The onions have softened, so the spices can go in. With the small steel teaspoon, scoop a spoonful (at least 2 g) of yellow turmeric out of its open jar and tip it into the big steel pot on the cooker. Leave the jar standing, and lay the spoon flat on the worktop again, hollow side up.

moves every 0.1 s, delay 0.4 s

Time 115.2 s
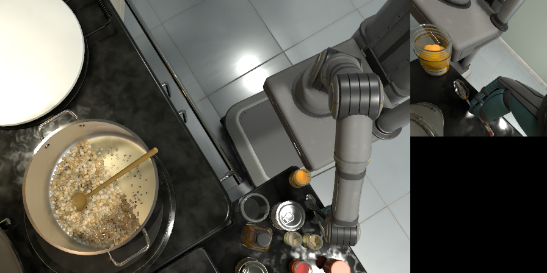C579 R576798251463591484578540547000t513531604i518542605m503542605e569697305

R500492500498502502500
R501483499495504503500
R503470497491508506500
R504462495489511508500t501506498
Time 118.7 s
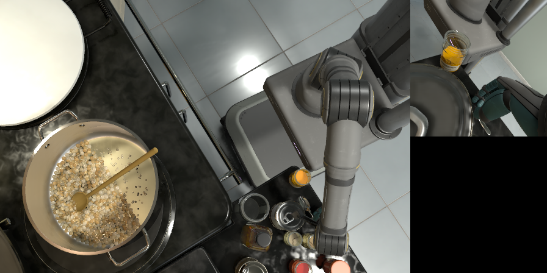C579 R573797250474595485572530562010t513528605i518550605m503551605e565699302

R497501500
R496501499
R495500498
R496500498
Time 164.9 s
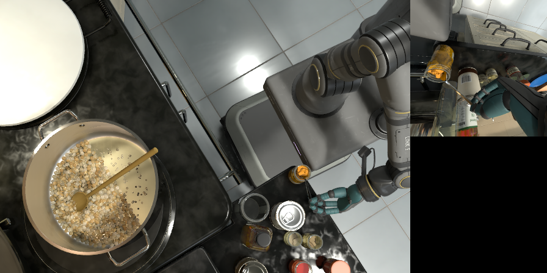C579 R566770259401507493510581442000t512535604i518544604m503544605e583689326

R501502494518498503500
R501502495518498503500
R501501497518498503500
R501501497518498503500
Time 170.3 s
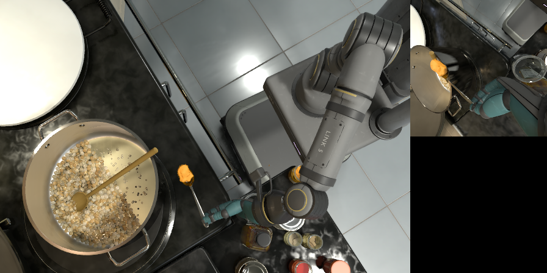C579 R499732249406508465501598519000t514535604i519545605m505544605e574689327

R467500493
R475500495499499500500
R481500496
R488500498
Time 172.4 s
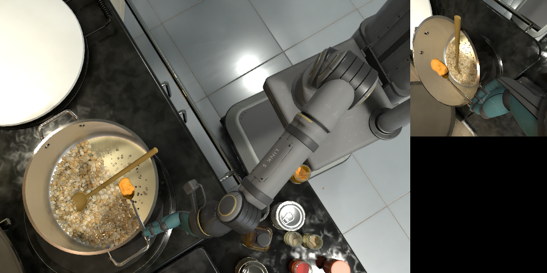C579 R471732242407507464501599517000t514535604i519545605m505544605e565695312

R490487498479510500500
R490487499479510500500
R489486500479510500500
R490487502479511500500
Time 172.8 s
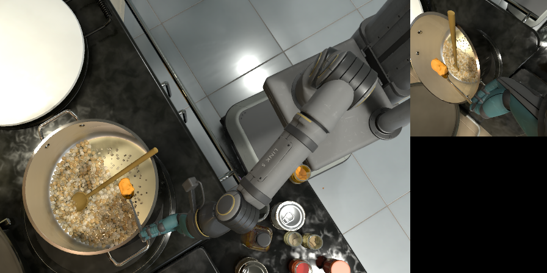C579 R469730242405502469501600504000t514535604i519545605m505544605e564695312

R489487503479511500500
R490487505479511500500
R490487505479510500500
R490488506479510500500
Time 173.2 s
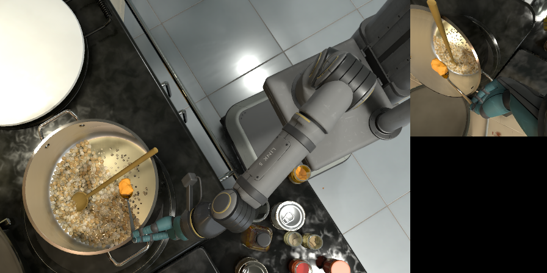C579 R465725241402496481500598479000t514535604i519545605m505544605e564695311

R490488508479510500500
R490489509479510500500
R491489510479510500500
R491490511479511500500
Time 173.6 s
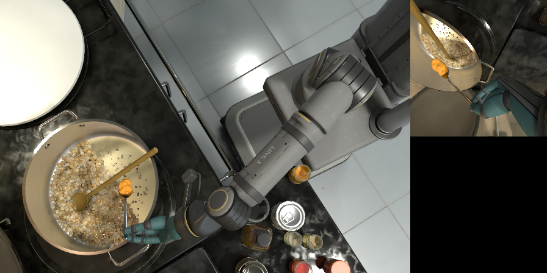C579 R462721243400493495496590456000t514535604i519545605m505544605e564695310

R491491512479511500500
R492492513479511500500
R492492514479510500500
R493493515479510500500
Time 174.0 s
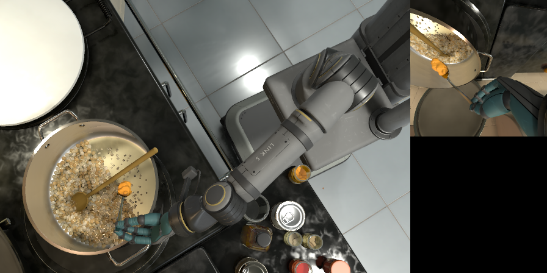C579 R459717246401493509490576436000t514535604i519545605m505544605e565695310

R493494515479511500500e508501495
R494495515479511500500e509501494
R495496515480510500500e509502493
R495496514483509500500e507501496
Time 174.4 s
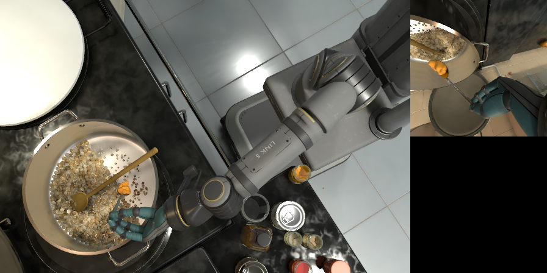C579 R456715250403497522480558421000t514535604i519545605m505544605e566695310

R496498512486507500500
hold
R499500504496502500500
hold
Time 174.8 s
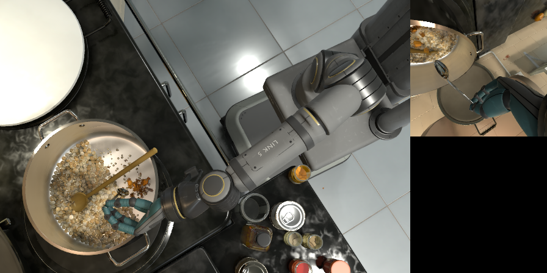C579 R455713256406504534470538412000t514535604i519545605m505544605e569695309

R499499501
hold
hold
hold
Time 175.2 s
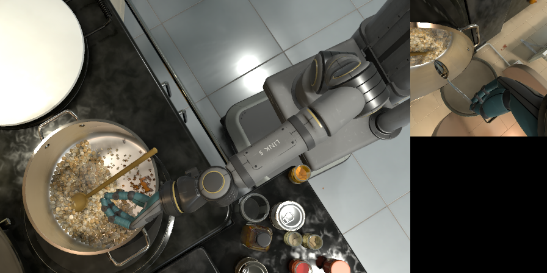C579 R454713259408509539464527410000t514535604i519545605m505544605e570695308

hold
hold
hold
hold
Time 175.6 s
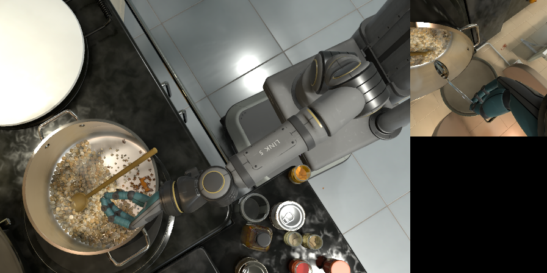C579 R454713259408509539464526410000t514535604i519545605m505544605e570695308

hold
hold
hold
hold
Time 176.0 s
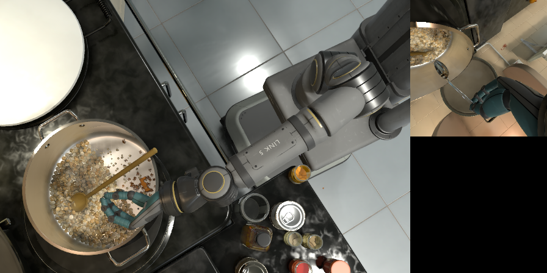C579 R454713259408509539464527410000t514535604i519545605m505544605e570695308

hold
hold
hold
hold
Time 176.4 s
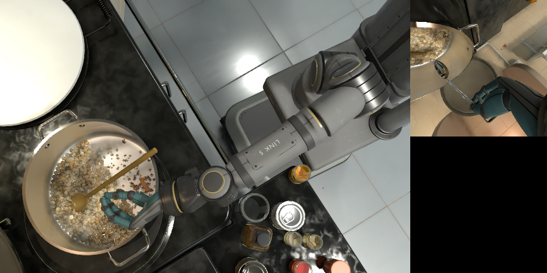C579 R454713259408509539464527410000t514535604i519545605m505544605e570695308

hold
hold
hold
hold
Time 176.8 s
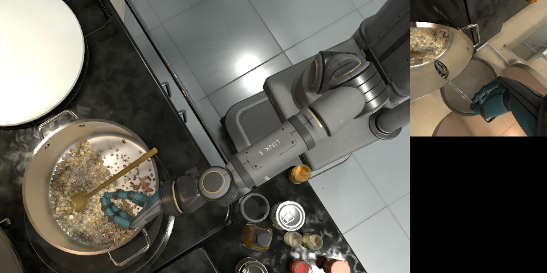C579 R454713259408509539464527410000t514535604i519545605m505544605e570695308

hold
hold
hold
hold
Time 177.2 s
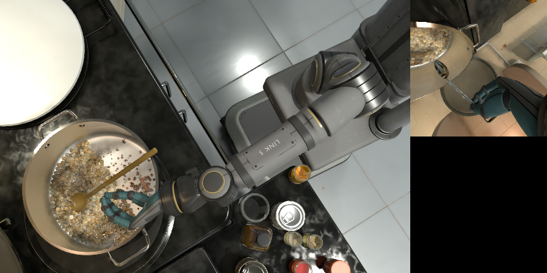C579 R454713259408509539464527410000t514535604i519545605m505544605e570695308

hold
hold
hold
hold
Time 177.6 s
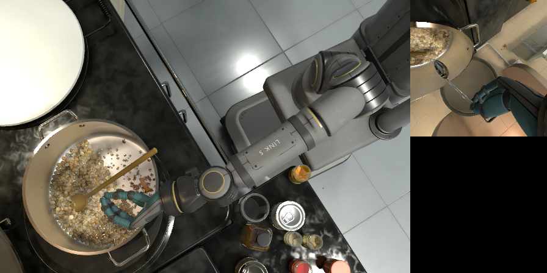C579 R454713259408509539464527410000t514535604i519545605m505544605e570695308

hold
hold
hold
hold
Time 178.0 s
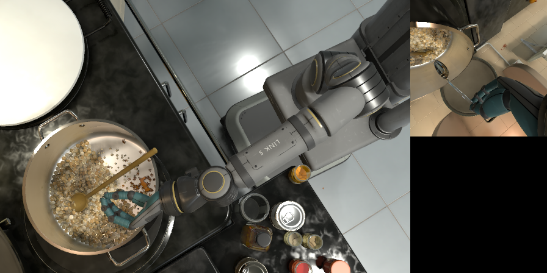C579 R454713259408509539464527410000t514535604i519545605m505544605e570695308

hold
hold
hold
hold
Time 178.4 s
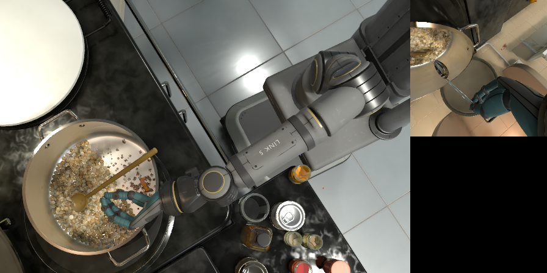C579 R454713259408509539464527410000t514535604i519545605m505544605e570695308

hold
hold
hold
hold
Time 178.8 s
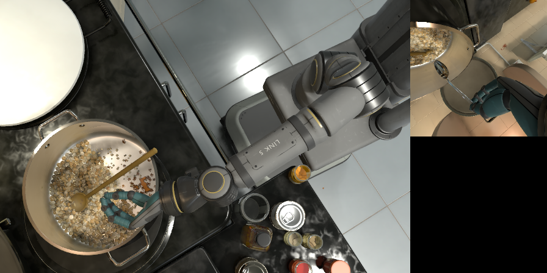C579 R454713259408509539464527410000t514535604i519545605m505544605e570695308

hold
hold
hold
hold
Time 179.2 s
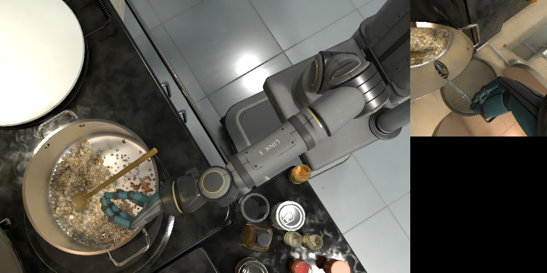C579 R454713259408509539464527410000t514535604i519545605m505544605e570695308

hold
hold
hold
hold
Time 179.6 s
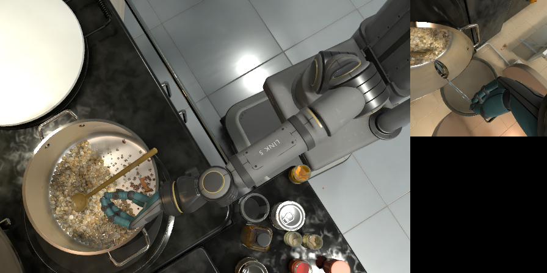C579 R454713259408509539464527410000t514535604i519545605m505544605e570695308

hold
hold
R505495500502499499500
R512489499504497498500
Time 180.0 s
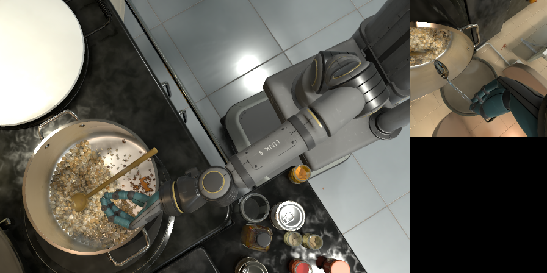C579 R454713259408509539464527410000t514535604i519545605m505544605e570695308

R524481497508495497500
R535478496512492497500
R547482496515491496500
R556490497516490496500
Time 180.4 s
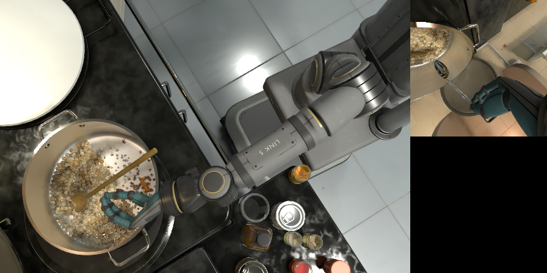C579 R454712259408509539464527411000t514535604i519545605m505544605e570695308

R563501499516490496500
R566509500515490497500
R567514501515490498500
R567516502515491498500
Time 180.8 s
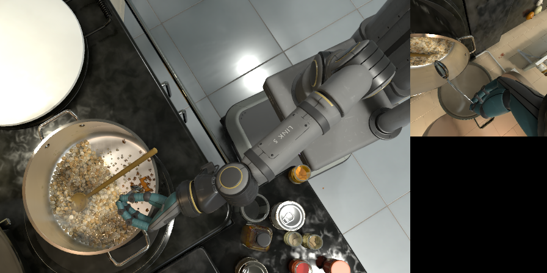C579 R465706257406508533473539412000t514535604i519545605m505544605e572691318

R568517502515491498500
R568518503514491497500
R568518503514491497500
R567519503514491497500e494503515
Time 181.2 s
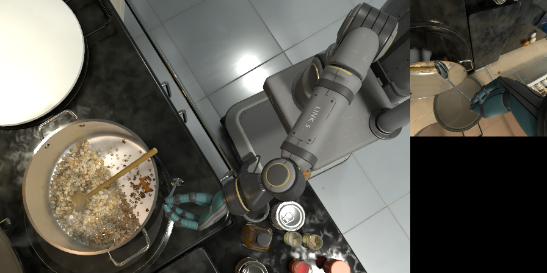C579 R486708256403506522485555418000t514535604i519545605m505544605e573689334

R567519503515491497500
R567520503514491497500
R566520504515491497500
R566522503515490497500i498489496m499491495
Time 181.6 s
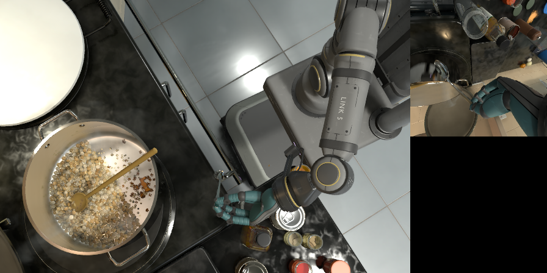C579 R510713256401506512495568427000t514535604i519545605m505544605e572690345

R563524500516489496500
R559528496517487494500
R552530492517486493500
R545531489517485492500
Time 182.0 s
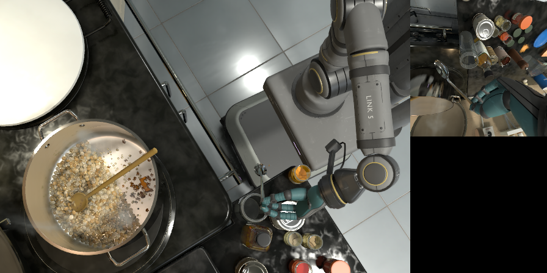C579 R533720257400507502504580440000t514535604i519545605m505544605e570690347

R538532487516485492500t501518492i499487494m500493496
R533532486516485491500
R529531485515485491500
R526531485515485490500
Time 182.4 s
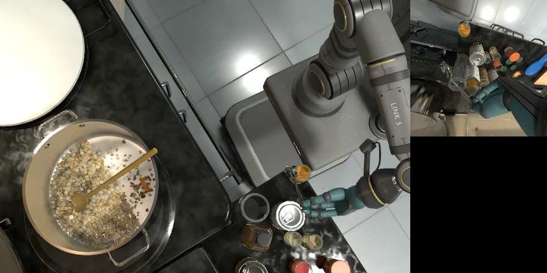C579 R554729256401513489516589458000t514536604i517546606m504543605e572689343

R524531485515484490500
R523531485515484490500
R521530485515484490500
R520530486515485490500
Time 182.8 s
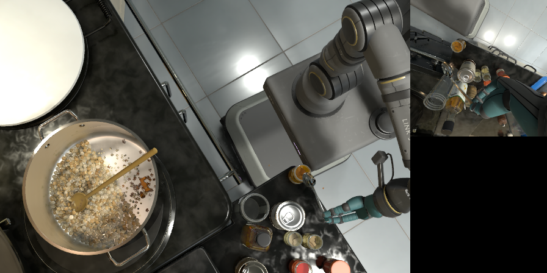C579 R565738251406524477529593477000t514535604i517546605m504543605e576689337

R518531488516485489500
R516532489516486488500
R513533491516487487500t500518492
R510535492516489486500
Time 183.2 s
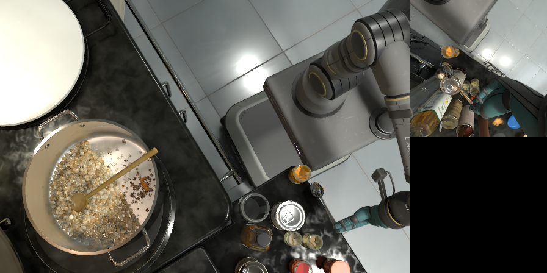C579 R574750245414539467541591500000t514535604i517546605m504542605e580689329

R506536493516490486500e511509472
R502537495516491485500
R499538496516493485500
R496538497517494484500
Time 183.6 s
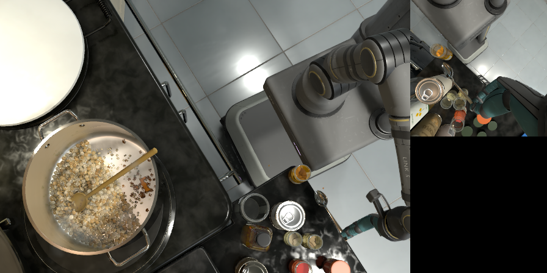C579 R582763240428558462552581527000t514535604i517546605m504542604e584691321

R495539498517495484500
R494538498516496483500
R494534498513497485500t499518492m500494497
R494529498510498486500
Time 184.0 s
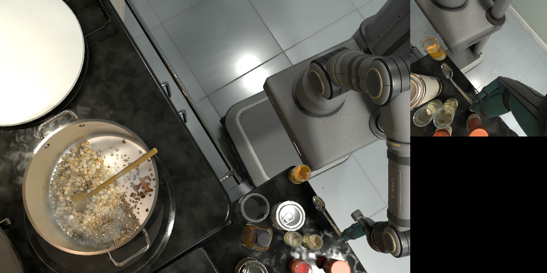C579 R584776238443576468560565547000t514535604i516546605m504542604e587694311

R495521498506499490500
R496515499504500493500
R497508500502500496500
hold
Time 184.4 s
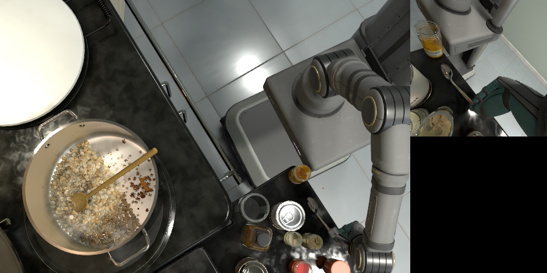C579 R583789238460590482568542560000t514535604i516546605m504542605e586701298

hold
hold
hold
hold
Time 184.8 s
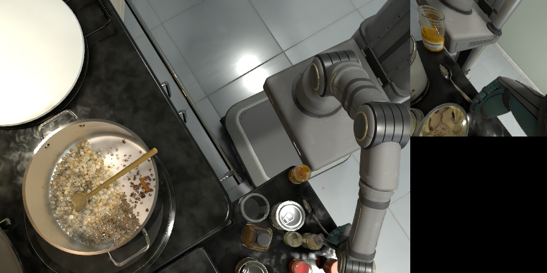C579 R582796237470594487571531563000t513535604i516545605m504543605e583705292

hold
hold
hold
hold
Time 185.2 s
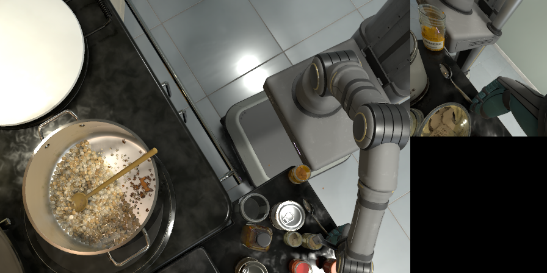C579 R582796237470595487571531563000t513535604i516545605m504543605e583705292

hold
hold
hold
hold
